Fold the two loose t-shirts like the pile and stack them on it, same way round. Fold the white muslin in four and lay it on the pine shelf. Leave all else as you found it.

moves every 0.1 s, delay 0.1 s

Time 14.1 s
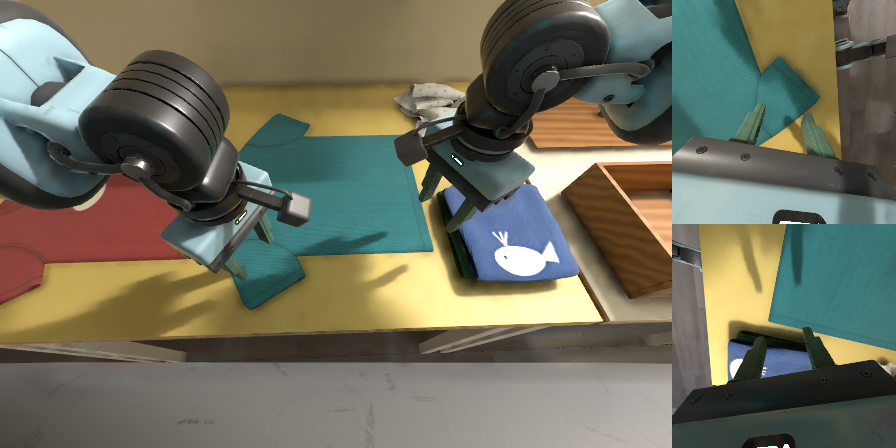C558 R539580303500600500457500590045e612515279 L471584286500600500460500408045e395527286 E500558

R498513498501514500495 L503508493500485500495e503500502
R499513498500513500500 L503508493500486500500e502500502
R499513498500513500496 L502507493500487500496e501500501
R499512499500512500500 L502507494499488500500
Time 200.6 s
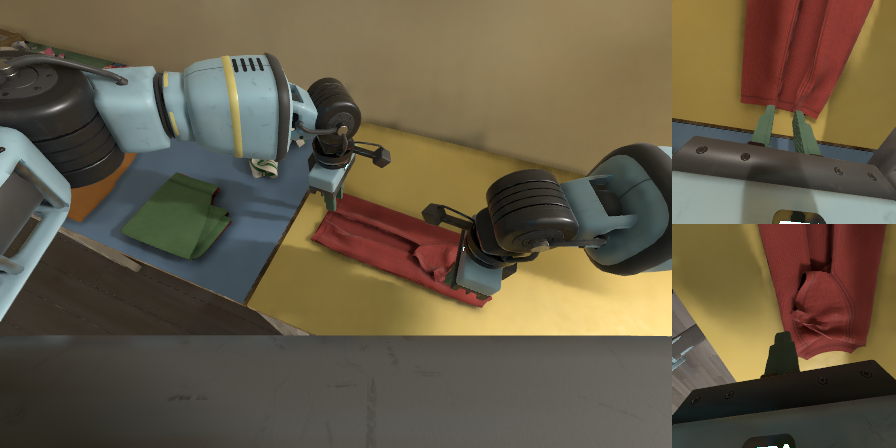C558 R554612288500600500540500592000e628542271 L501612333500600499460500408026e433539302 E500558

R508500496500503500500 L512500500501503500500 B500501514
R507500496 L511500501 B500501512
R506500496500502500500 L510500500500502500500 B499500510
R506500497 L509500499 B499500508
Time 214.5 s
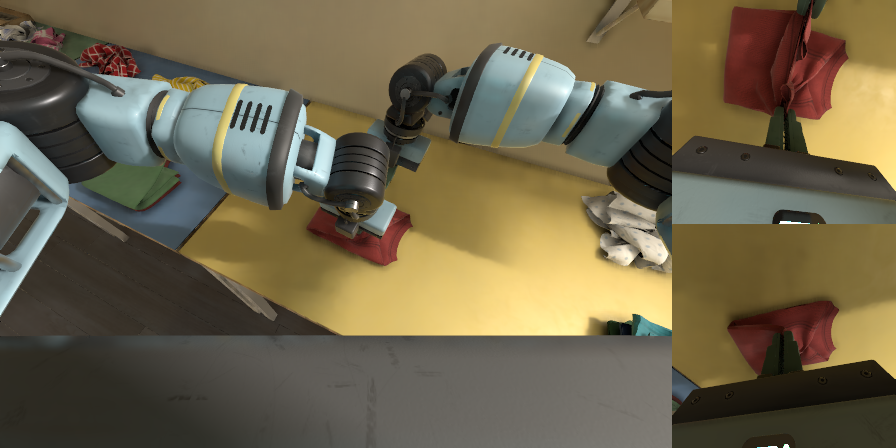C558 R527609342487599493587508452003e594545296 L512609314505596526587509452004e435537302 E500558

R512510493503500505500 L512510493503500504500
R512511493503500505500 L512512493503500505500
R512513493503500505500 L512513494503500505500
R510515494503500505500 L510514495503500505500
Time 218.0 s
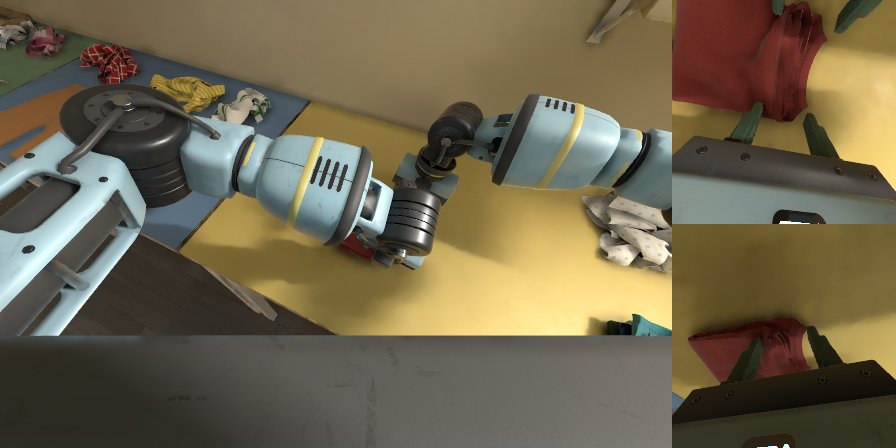C558 R540621333483599495587512452062e609551288 L525621307502596528587512452058e451546301 E500558

R500509500 L500508501
R500509500e498500501 L500510500
R500509500 L500510500
R500507500 L500507500
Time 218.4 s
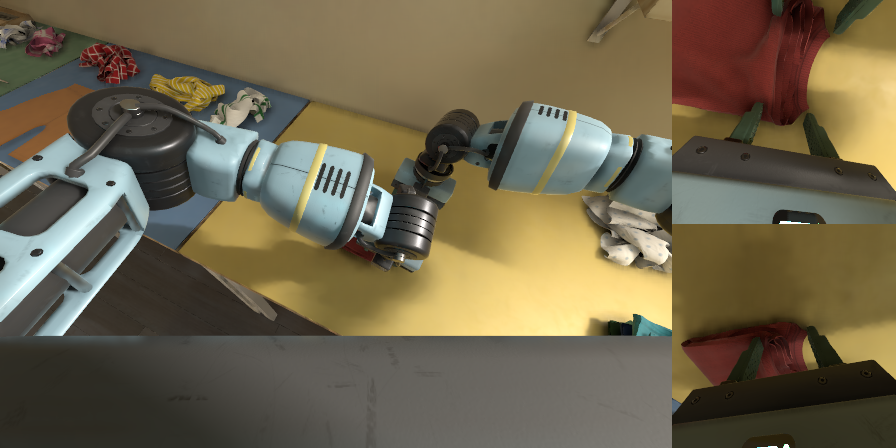C558 R540625333483599495587512452062e608552288 L525625307502596528587512452058e452548301 E500558

R500506500 L499505500
L499503500
R500502500
hold
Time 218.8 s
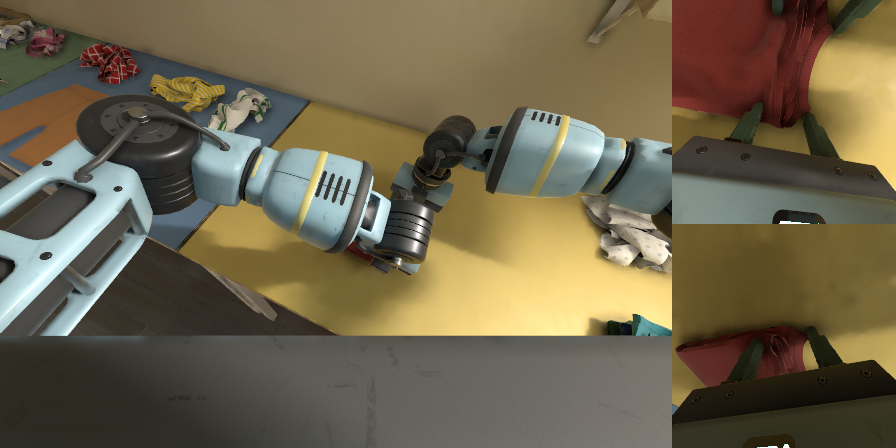C558 R540627333483598495587512452062e608553288 L525627307502596528587512452058e452548301 E500558

hold
hold
L500501500
R500501500 L500502500
hold
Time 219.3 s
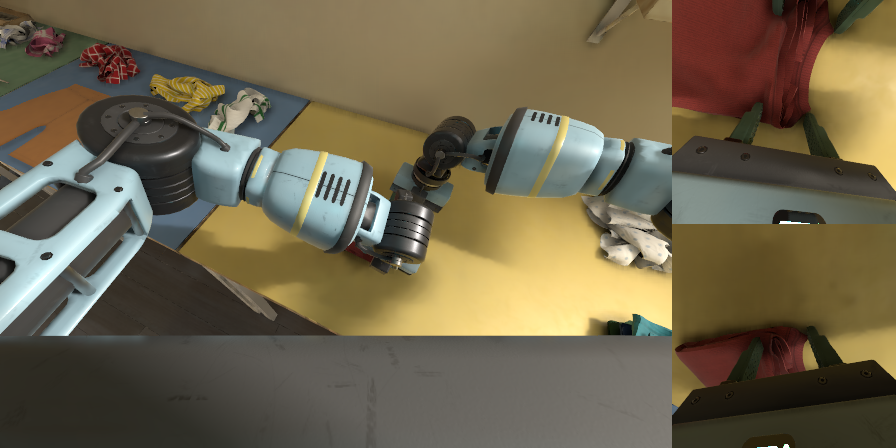C558 R540627333483598495587513452062e608553288 L525627308502596528587512452058e452548301 E500558

hold
R500501500
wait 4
L500501500
hold
L500502500
hold
hold
hold
R499501500500500500493 L499501501500500500496
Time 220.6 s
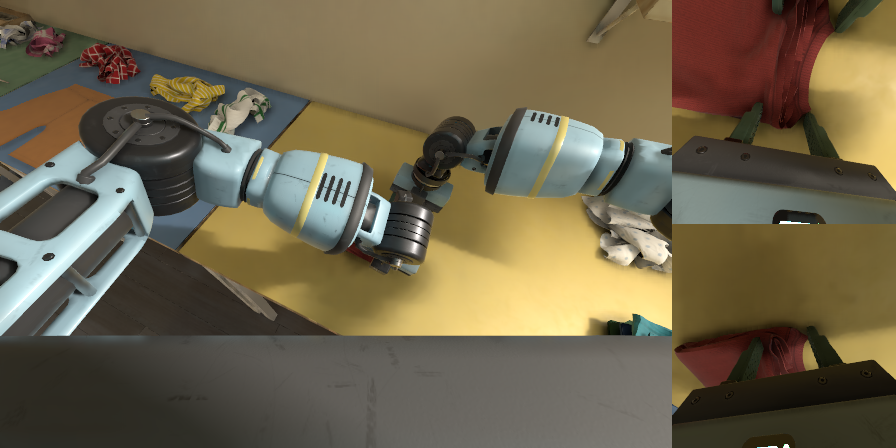C558 R540627333483599495587512452062e608553288 L525627308502596528587512452058e452549301 E500558

R498501501500500500490 L498501501500500500491
R497501502 L498501502
R497501502500500500493 L497501502500500500487
R497501501 L497502502
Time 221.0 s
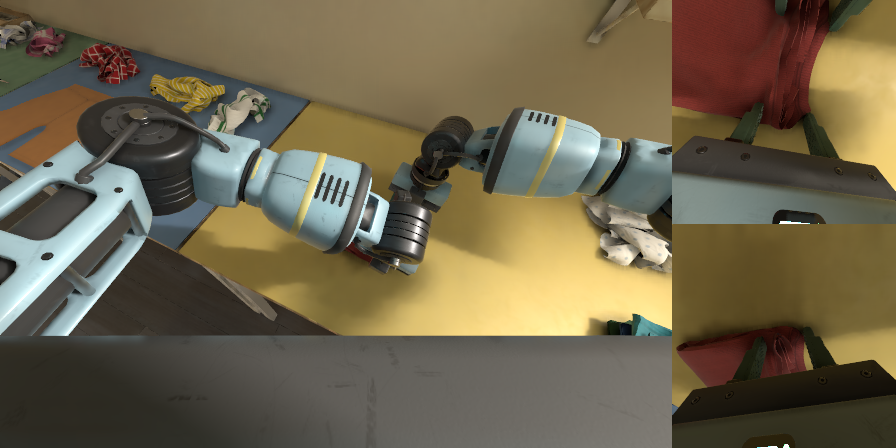C558 R539627334483598496587513452046e607553289 L524627308502596528587512452050e452549301 E500558

R498502501500500500495 L498501501500500500493
R498501501 L497501502
R498501501499500500495 L498502501500500500496
R497502502 L498502501
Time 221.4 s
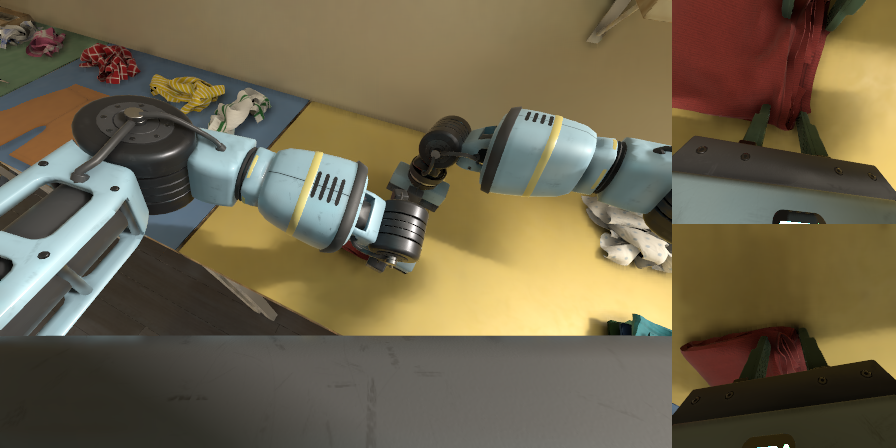C558 R538627334483598495587513452036e606554289 L523627309502596529587513452035e450549301 E500558

R498502502500500499495 L498502501499500500495
R498502501 L497502502
R498502501500500500494 L497502502500500499495
R497502502 L497502502
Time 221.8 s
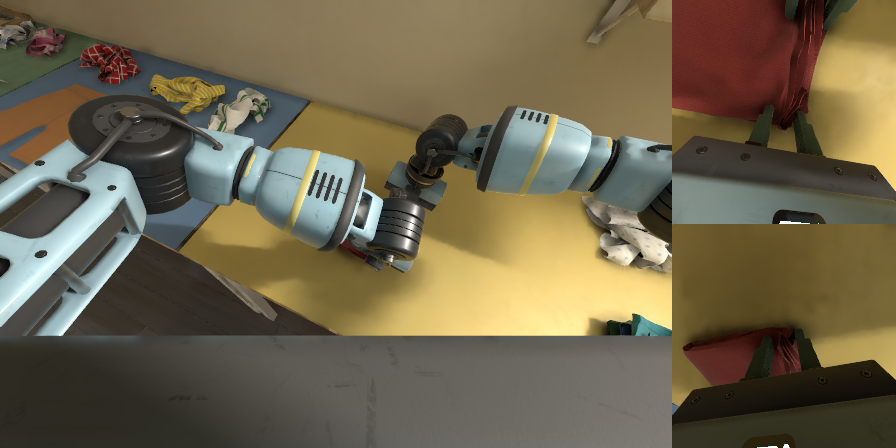C558 R537627335483598496587513452026e605554290 L522627309502596529587512452025e449549301 E500558

R497503502499500500495 L497503501500500500495
L497503501
R498503501500500499494 L498503501499500500495
R497503501 L497503501
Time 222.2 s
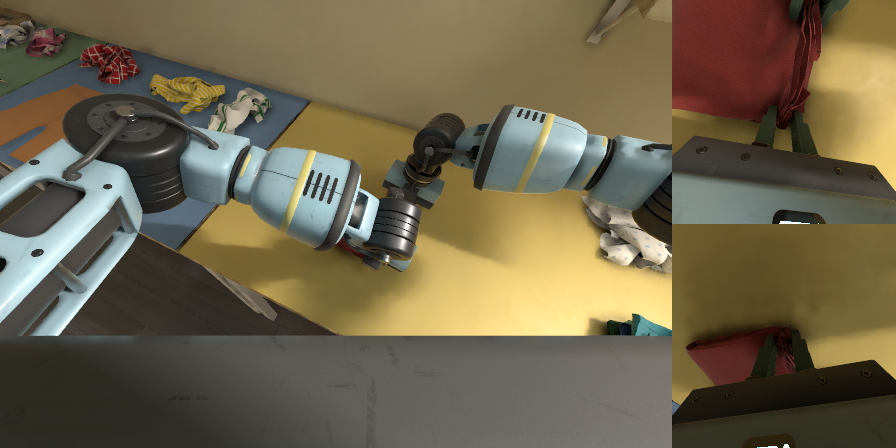C558 R536627336483598495587513452016e603554291 L521627310502596529587513452017e448548301 E500558

R498504501500500500494 L497503501499500500494
R498504502 L497503502
R497504502500500500494 L497503502499500500494
R497504502500500499494 L496504502500500500494
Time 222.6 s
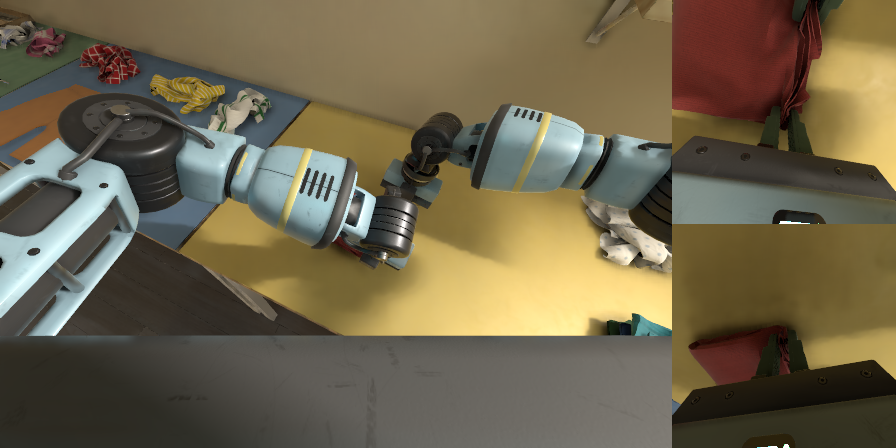C558 R535627336483598496587513452009e603554291 L520627310502596529587512452008e447548302 E500558

R498505502 L496504502
R498505501
hold
L498504501
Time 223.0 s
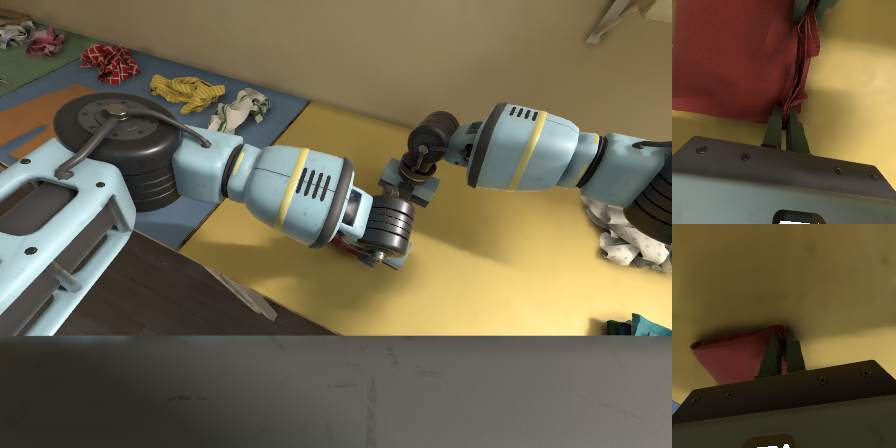C558 R534627336484599496587512452008e602554292 L519627311503596529587512452008e447548302 E500558

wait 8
R499501501 L498500501
R499497501499501500500 L497496501499500500500
R499492501 L498491501
R499488501 L499487501
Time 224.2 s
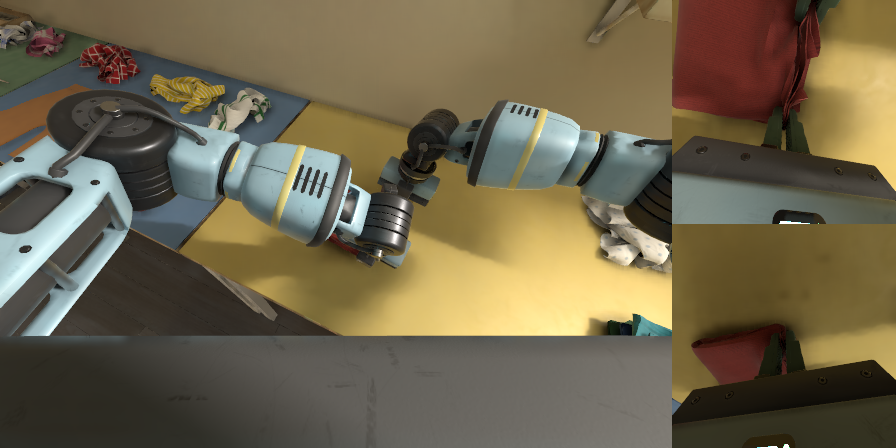C558 R534625336483598495587512451007e602553291 L519625311503596528587512452007e445547301 E500558

R499485501500500499500 L499484500500501500500
R499484501500501499500 L499483500
R499484501 L499484501499501499500
R500486501 L499485501
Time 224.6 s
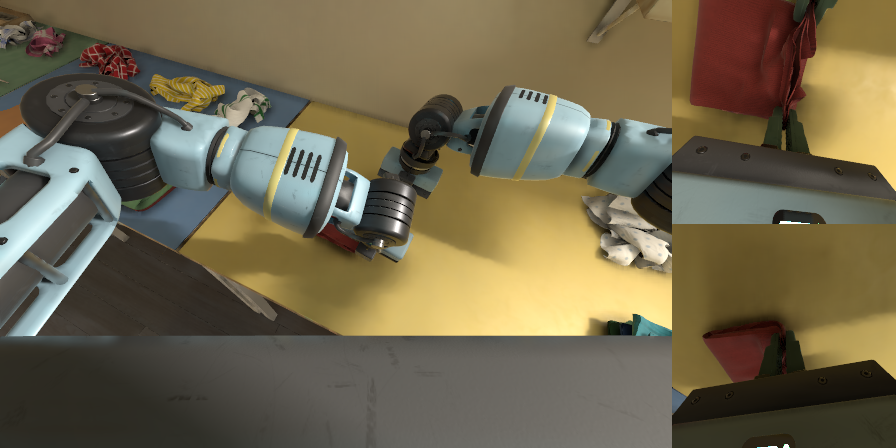C558 R533618337484599495586511451007e602550292 L518618311504596528586511451007e443543302 E500558

R499488501 L499488500
R499491501 L500491500
R500495500 L500495500
hold
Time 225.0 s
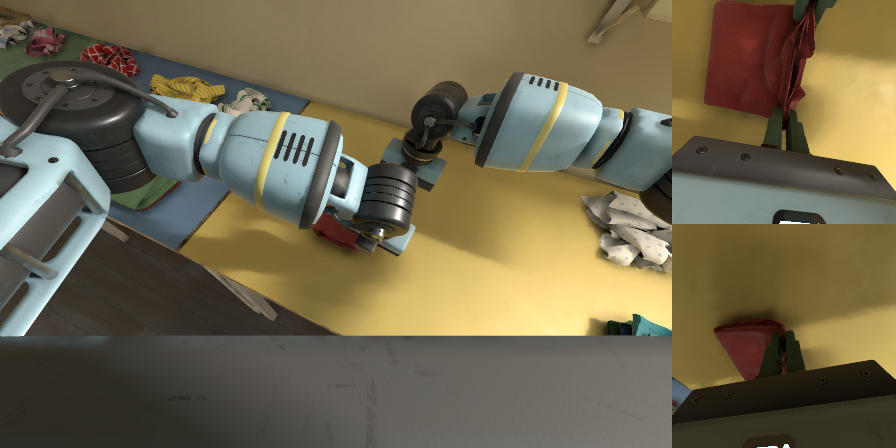C558 R533614337484599495586511451007e602548292 L518614311504596528586511450007e442541302 E500558

hold
hold
R498496501500501499500 L498497500
R496492501 L495493501499501500500e494492500
R494489501499501499500 L493489502499502499500
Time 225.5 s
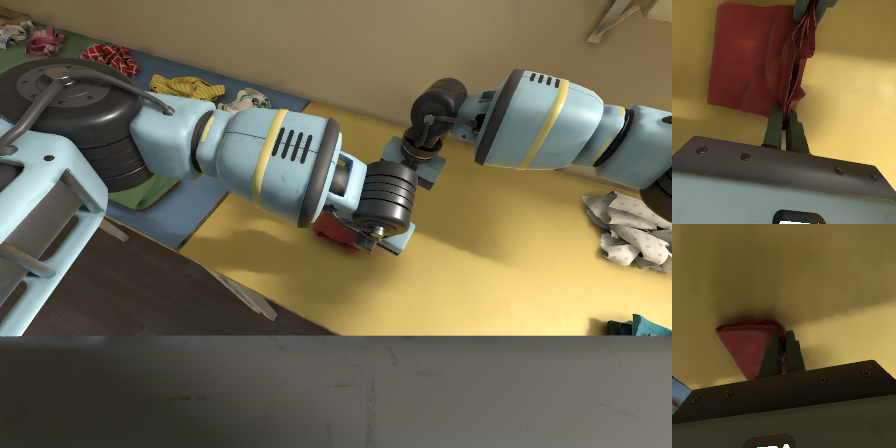C558 R532612337485599495586510450007e601547293 L517613311504596527586510450007e441540302 E500558

R493488501499501499500 L492488502
R492487501499502499500 L492487501499501499500
R492485501499502499500 L490486501499502499500
R491483500499502499500 L489484501499502499500
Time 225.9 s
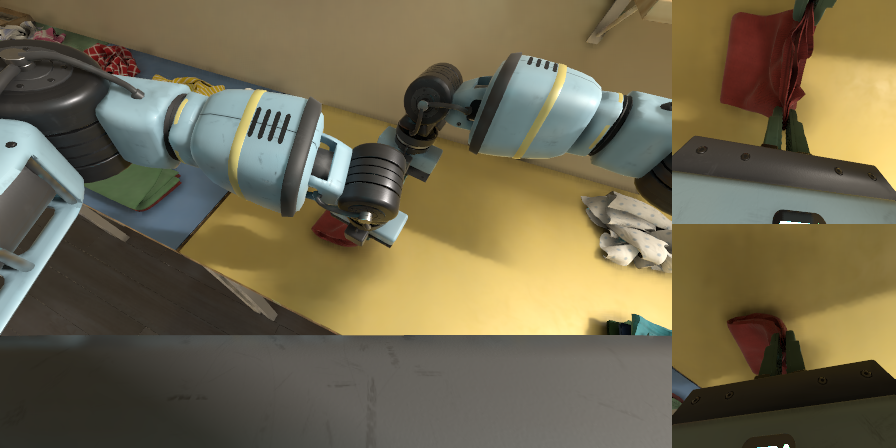C558 R529607337487599494585508448007e598544294 L513607312507596526585508448007e435536302 E500558

R490482500499503498500 L489483502499502498500
R491481499499504498500 L489482502499503498500
R491479498499505498500 L488480501499505499500
R491478496499506498500 L487479500499506499500
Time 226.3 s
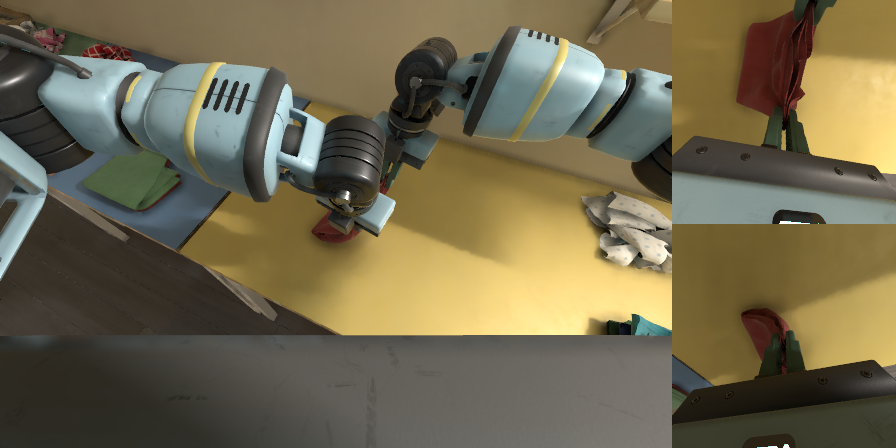C558 R526600337489599493582506444007e595541296 L509600312510596525583506445007e430533301 E500558

R491477495498507498500 L486478500498507498500
R493477494498508498500 L486478500498508498500
R494477493498509498500 L486477499498508498500e477487493
R495479492498509498500 L488478498498509498500
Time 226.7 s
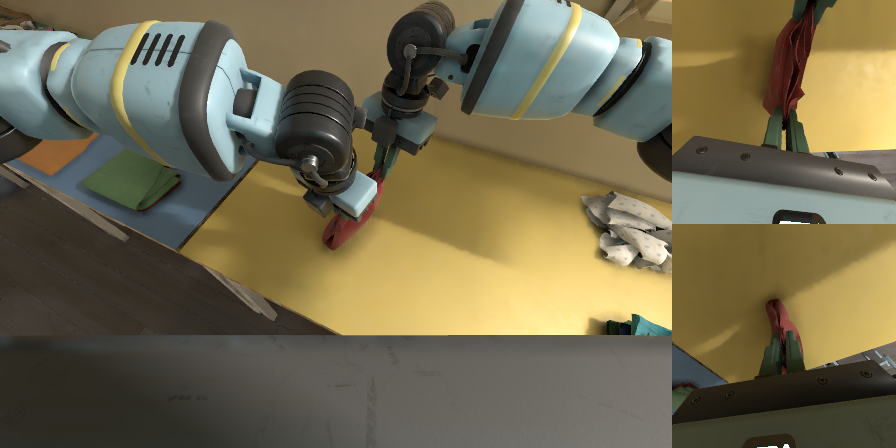C558 R522589334491599491575501433007e592535297 L502590312516597520576502435007e418528299 E500558

R496480492498509498500 L489479498498510498500
R497483491498510498500 L490482499498510498500
R497483491498510499500 L491482499498510498500
R498484490498510499500 L492484498498510499500
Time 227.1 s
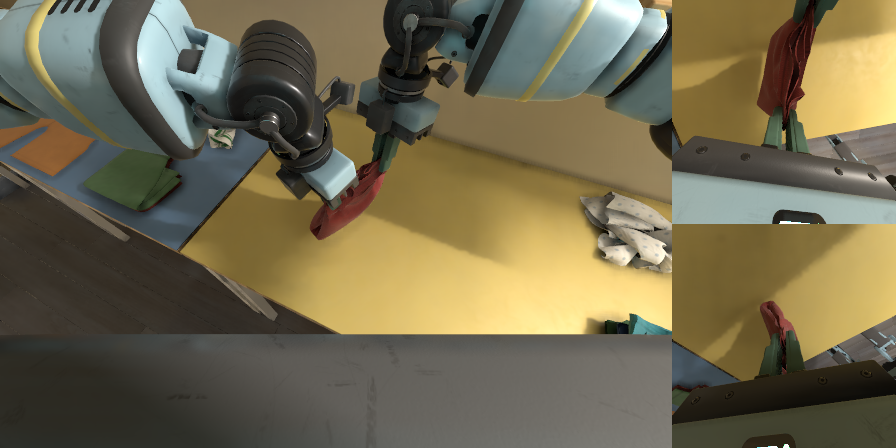C558 R520581331492599490564497423007e591531297 L498582312521597515565497424007e410526296 E500558

R499485490498510499500 L493485499498510499500
R500487491499509499500 L494486499498510499500
R501488491499509499500 L495487499499509499500
R501489491498509499500 L496489499499509499500
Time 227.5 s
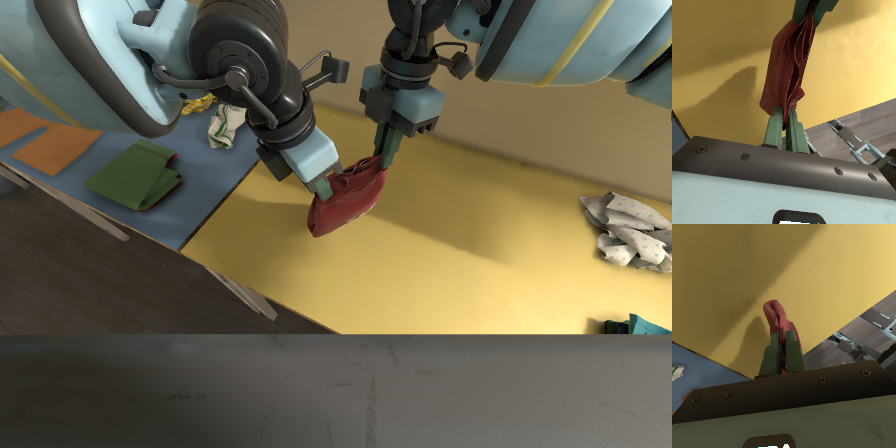C558 R520575326492599489553495415007e593527296 L495575311524597509553495415007e406525295 E500558

R501489491498509499500 L496489499499509499500
R500490491499509499500 L496490499498509499500
R500490491499508500500e504490497 L497490499499509500500e498500500
R501491492498507500500e503493497 L497491499499508500500e498497499
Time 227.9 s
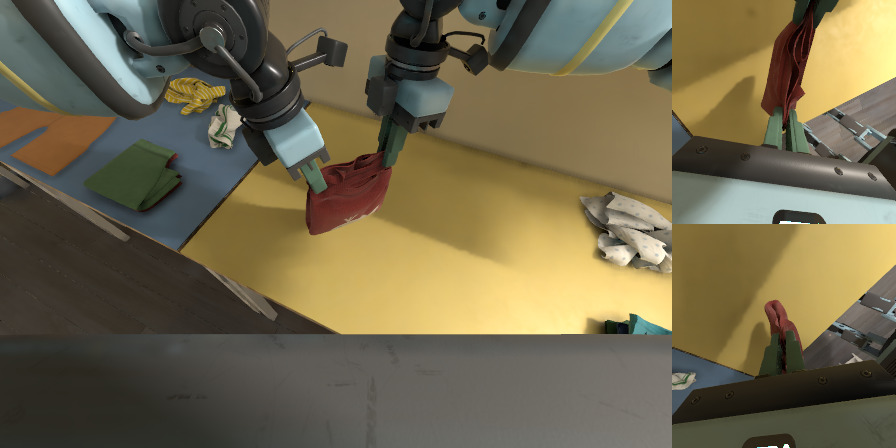C558 R520571323492599488542493410007e594525295 L494572311526596504543492410007e405525294 E500558

R502491493499507499500e503493497 L498492499499507499500
R501493493499507499500 L498492499499507499500
R500493494499507500500 L497492499499507500500
R500493495499506500500 L498493500499506500500
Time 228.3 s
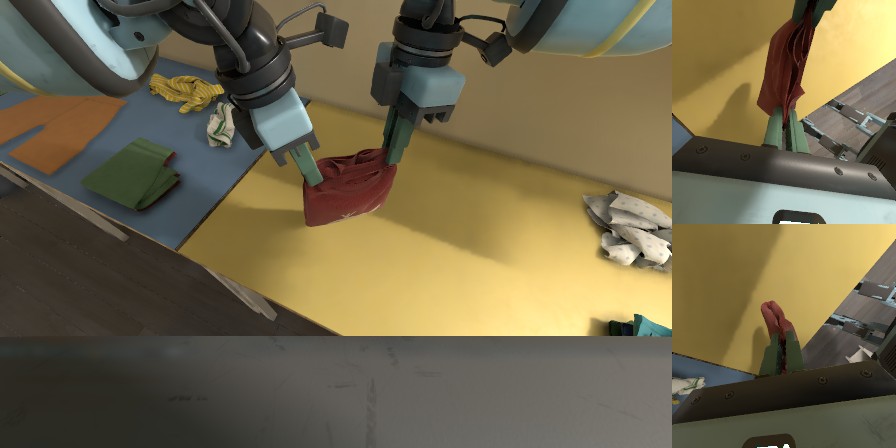C558 R521566319491599487531491405007e596520293 L493566310527596500531491405007e404523293 E500558

R501494495499505500500 L498495500499505500500
R501495495499504500500 L498496499500504500500
R500496496500503499500 L498496499500503500500
R500498498500502499500
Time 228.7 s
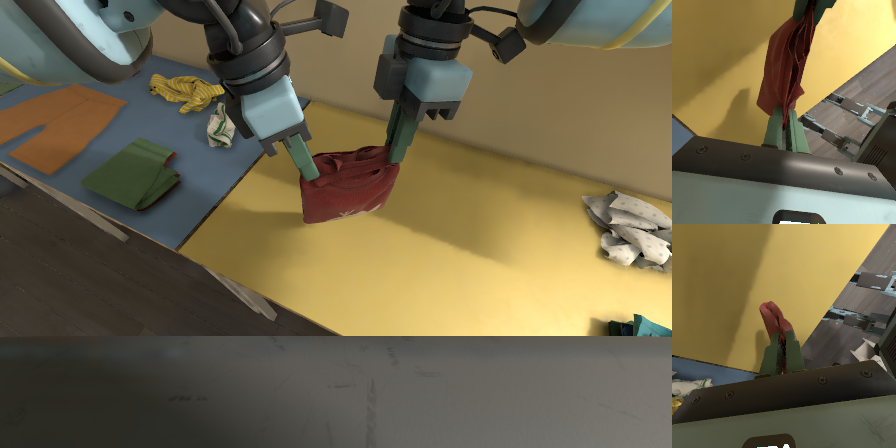C558 R521564317491599487525490404007e596519292 L492564309527596497525490404007e403523293 E500558

L500499500500501500500
hold
hold
hold
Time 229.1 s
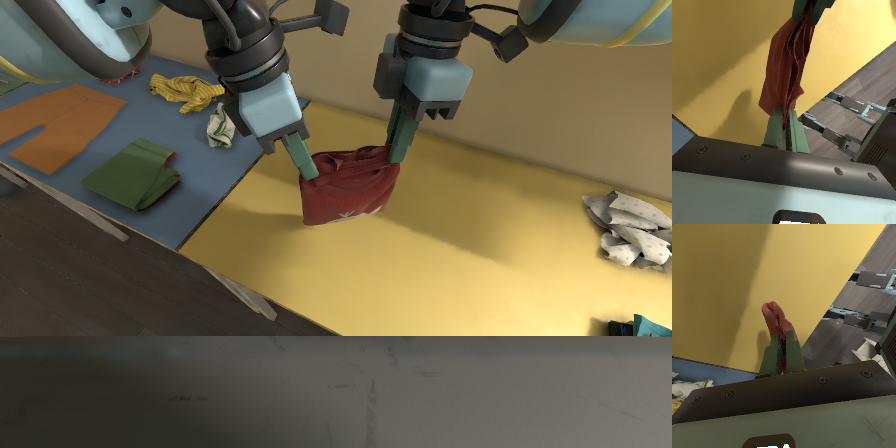C558 R521564317491599487524489404007e596518292 L492564309527596497524490404007e403523293 E500558

hold
hold
hold
hold
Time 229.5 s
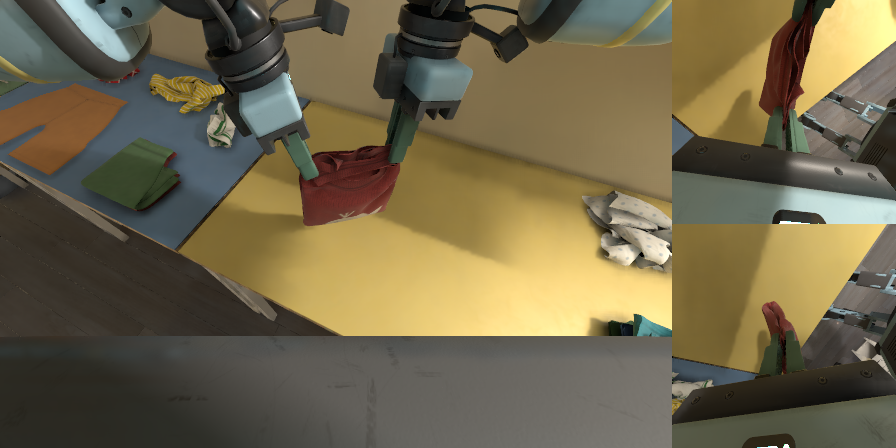C558 R521564317491599487524489404007e596518292 L492564309527596497524490404007e404523293 E500558

hold
hold
hold
hold
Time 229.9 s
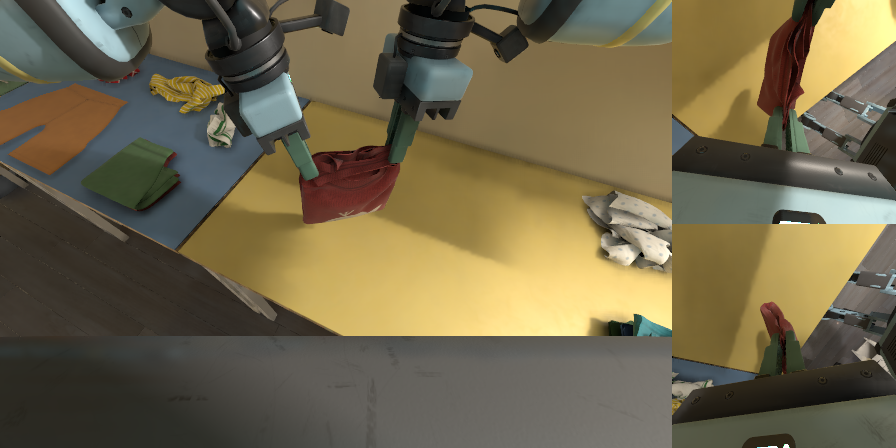C558 R521564317491599487524489404007e596519292 L492564309527596497524490404007e404523293 E500558

hold
hold
hold
hold
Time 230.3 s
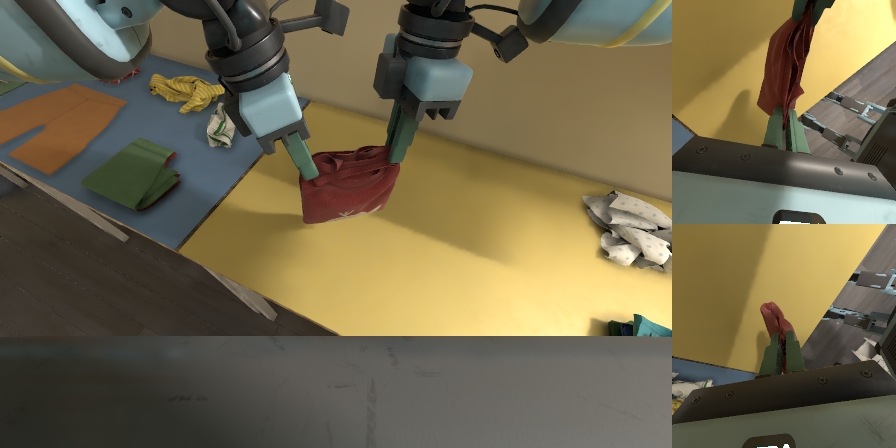C558 R521564317491599487524489404007e596519292 L492564309527596497524490404007e404523293 E500558

hold
hold
hold
hold
B499498497
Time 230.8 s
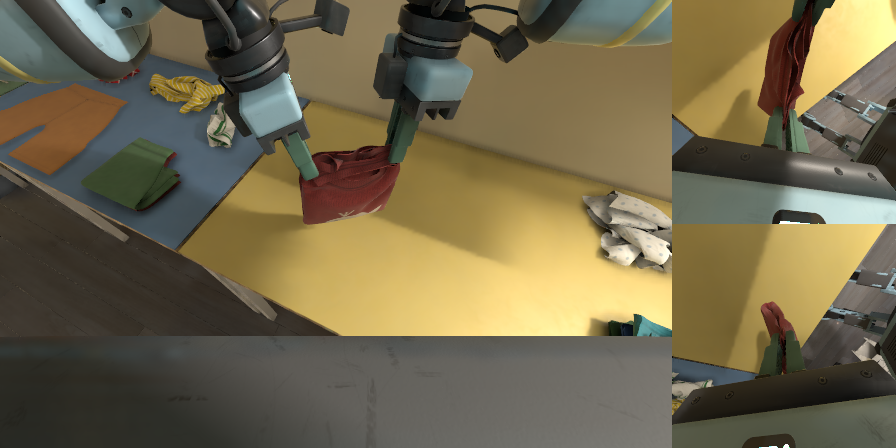C558 R521564317491599487524490404007e596518292 L492564309527596497524490404007e404523293 E500558

B498494491
B496489485
B494485480
B492481476
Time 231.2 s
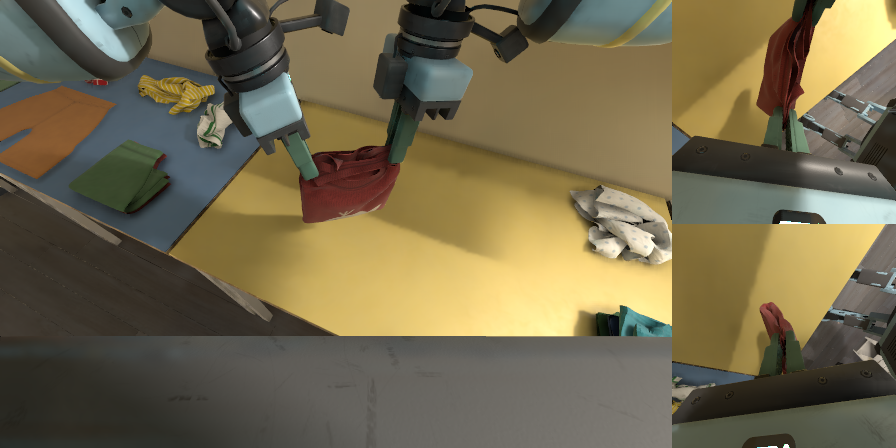C558 R521564317491599487524489404007e596518292 L492564309527596497524490404007e404523293 E500558

B491477471
B490474467
B489472463
B487469459
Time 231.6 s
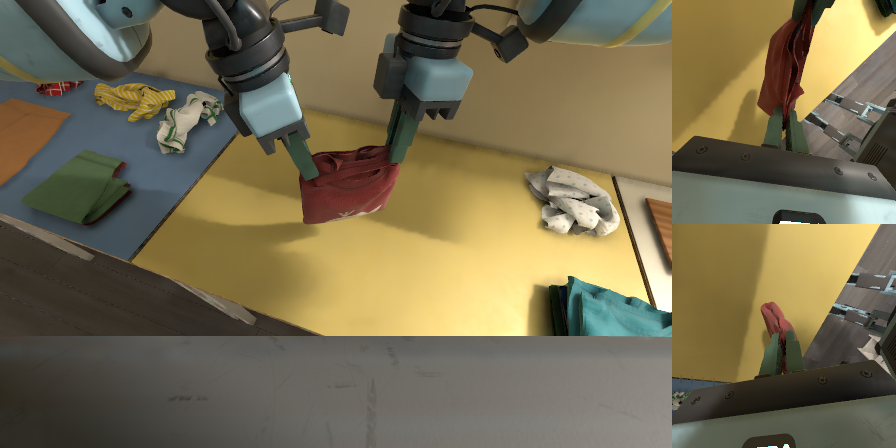C558 R521564317491599487524489404007e594518294 L492564309527596497524490404007e401523292 E500558

B486467456
B486465454
B485464452
B484463451
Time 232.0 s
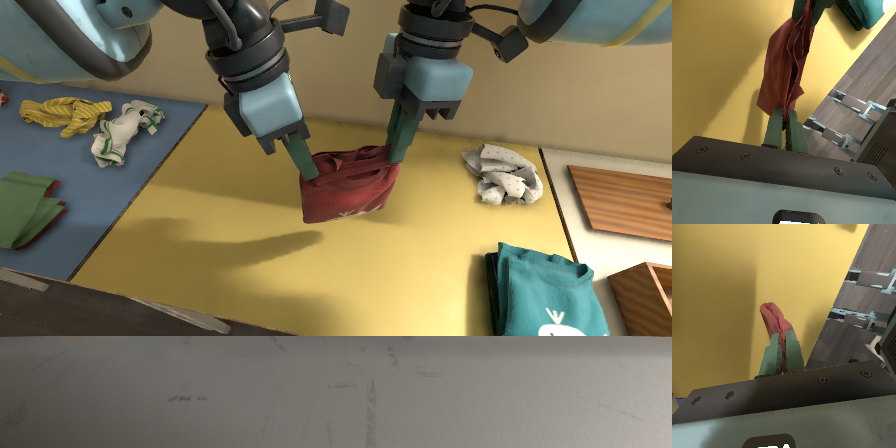C558 R521564317491599487524489404007e596518292 L492564309527596497524490404007e404523293 E500558

B484463450
B484463450
B485463451
B485464452
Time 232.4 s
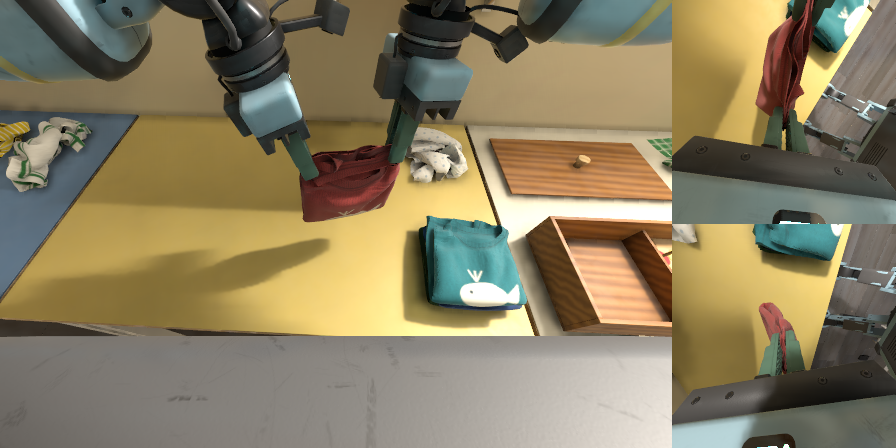C558 R521564317491599487524490404007e596519292 L492564309527596497524490404007e404523293 E500558

B485465454
B486467456
B488469459
B489472463
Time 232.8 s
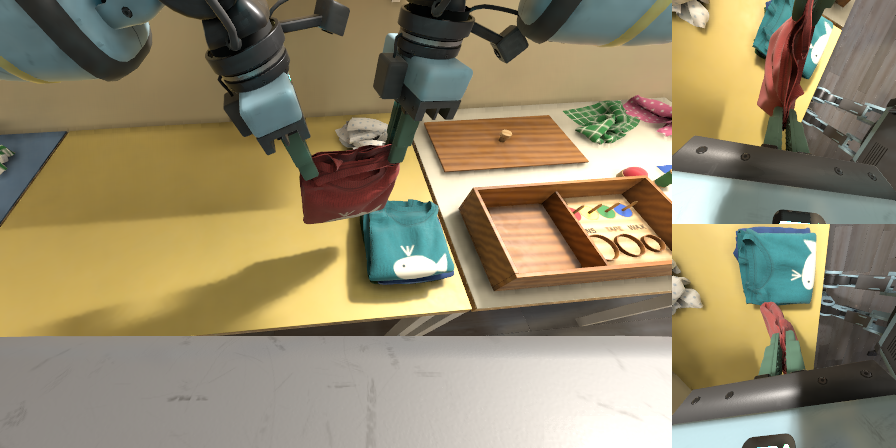C558 R521564317491599487524490404007e596519293 L492564309527596497524490404007e403523293 E500558

L499500501 B490475467
B491478471
B492481475
B494485481
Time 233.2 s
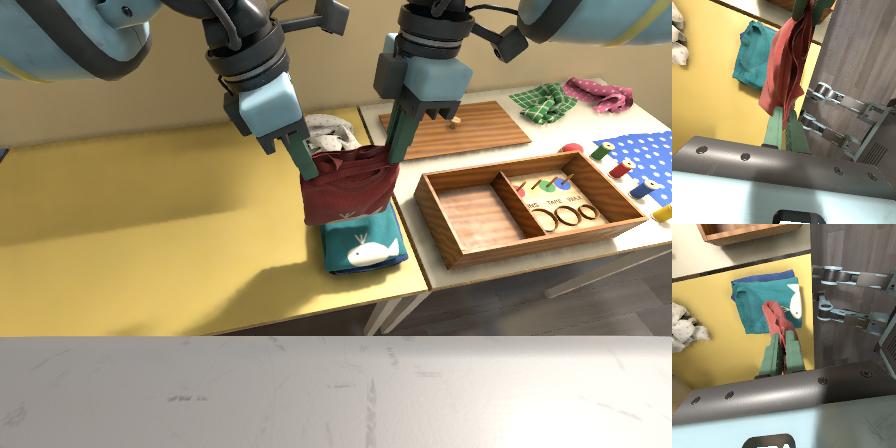C558 R521564317491599487525490404007e594519294 L492564310527596497525490404007e401523292 E500558

B496489486
B498494491
hold
hold
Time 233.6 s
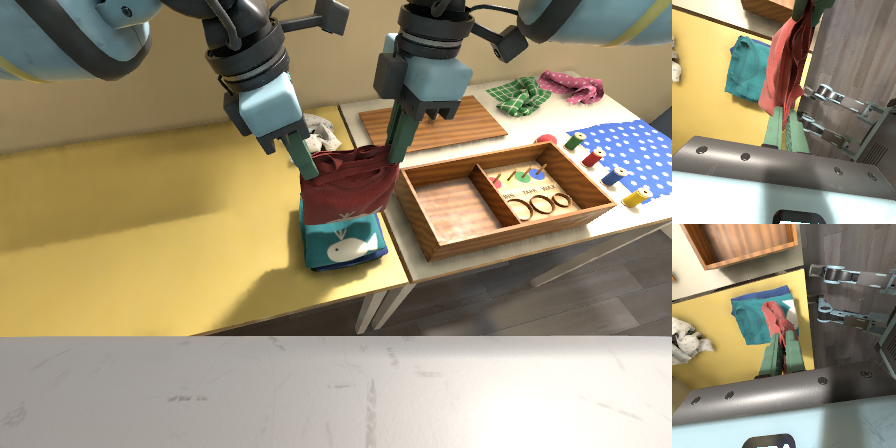C558 R521564317491599487525490404007e596519293 L492564310527596497525490404007e403523293 E500558

hold
hold
hold
hold
